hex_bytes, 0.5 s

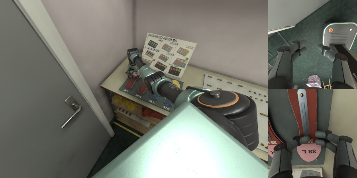R -7 641 634, 0 100 0, -89 0 46, 12, tips 0 -15 128, 12 14 130, -12 14 131. L -326 738 -121, -9 99 -10, 86 12 49, 30, tips 0 24 145, 12 -23 147, -12 -23 147. Base. Head -36 52. Camera 1513, 0 79 61, 100 0 0

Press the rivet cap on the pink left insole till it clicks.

8038097DB800800800E638007F88158008008008008008008047FE802800800800C32800800800800800800800800800800800800800800
